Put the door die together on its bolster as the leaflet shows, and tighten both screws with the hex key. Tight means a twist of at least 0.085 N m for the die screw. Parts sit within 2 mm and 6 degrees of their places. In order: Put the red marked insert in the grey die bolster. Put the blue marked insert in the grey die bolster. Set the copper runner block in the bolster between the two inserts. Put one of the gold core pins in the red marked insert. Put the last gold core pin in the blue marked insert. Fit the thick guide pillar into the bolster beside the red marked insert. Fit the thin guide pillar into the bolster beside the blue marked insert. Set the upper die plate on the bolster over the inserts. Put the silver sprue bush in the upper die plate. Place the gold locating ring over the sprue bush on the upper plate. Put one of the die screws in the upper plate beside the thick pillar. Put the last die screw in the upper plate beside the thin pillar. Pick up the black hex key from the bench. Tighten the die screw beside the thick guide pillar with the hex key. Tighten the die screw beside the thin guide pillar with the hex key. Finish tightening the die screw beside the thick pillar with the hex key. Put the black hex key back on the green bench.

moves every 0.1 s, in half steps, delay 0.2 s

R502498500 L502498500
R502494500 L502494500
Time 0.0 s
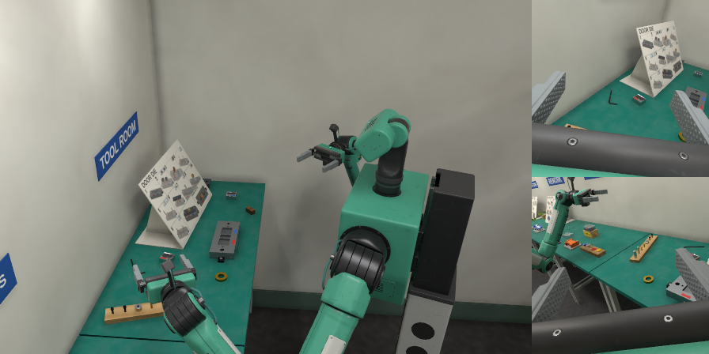C528 R543685629429506430430503572110e620766659 L434691492455507589589506545110e519757427

R502482500e500484500 L502482500e500484500
R502466500e501468496 L502466500e500466502
R504452499e500454500 L504450499e500454500
R504444499e495448511 L504442499e494448497
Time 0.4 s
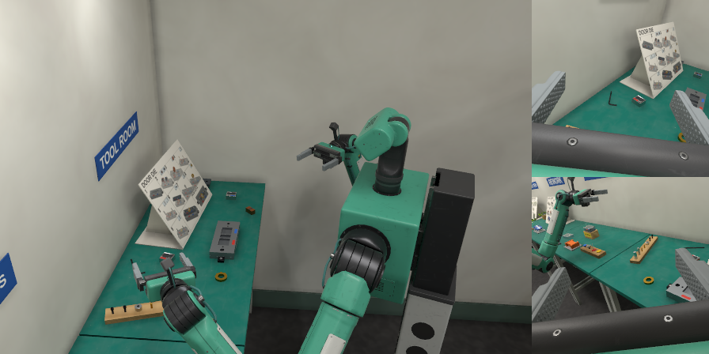C528 R543683629429506430430503572110e620764659 L434688492455507589589506545110e519756426

R502446500e495448511 L502444500e494450497
R502450500e499452504 L502450500e496454499
R502456500e502458498 L502458500e500458502
R504456499e500458498 L504456499e500458500
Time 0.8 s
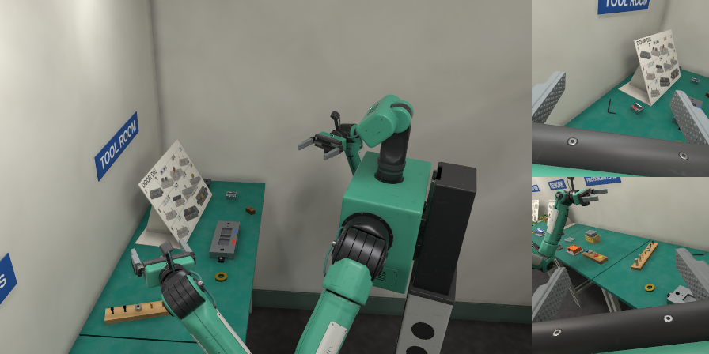C528 R543672629429507430430503572110e620754661 L434677492455507589589506545110e518745426

R504458499e499460496 L502458500e500458500
R502460500e501460494 L502458500e502458502
R502470500e506468485 L502470500e507466505
L504484499
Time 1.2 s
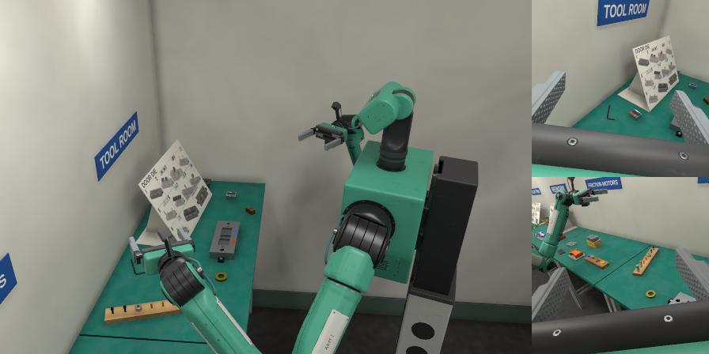C528 R543663629429506430430503572110e620745661 L434669492455507589589506545110e518736426

hold
hold
hold
L502496500
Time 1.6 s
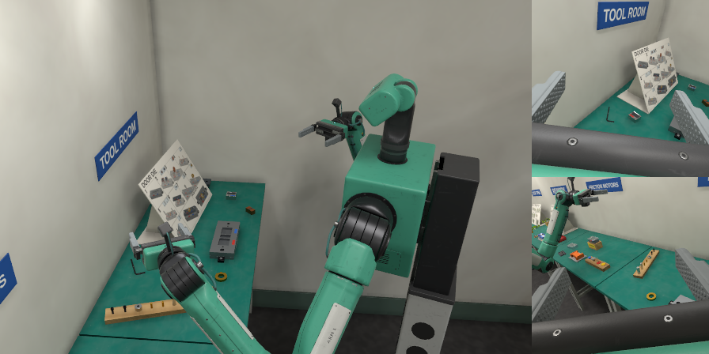C528 R543661628429506430430503572110e621741658 L435666492455507589589506545110e519732427

hold
B504496509
B512489524
B521482542
B529476555
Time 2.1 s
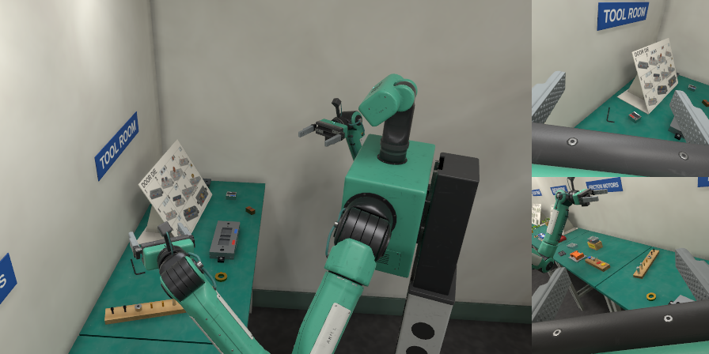C528 R543660629429506430430503572110e619741659 L435666491455507589589506545110e520732427

B533473564
B534472566
B530475560
B524480548
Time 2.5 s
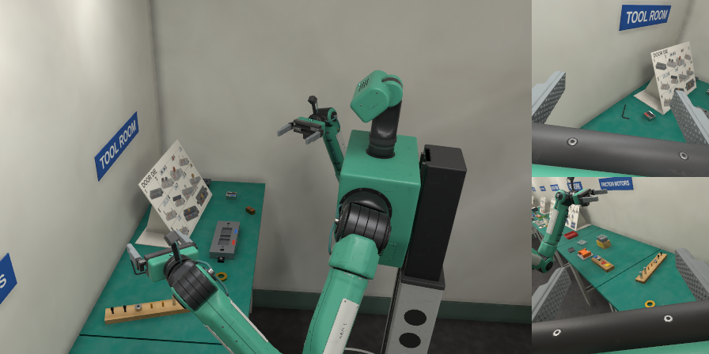C528 R525660631438506422422503562110e594741673 L436666481444507583583506556110e529732428

B515487532
B507494514
hold
hold
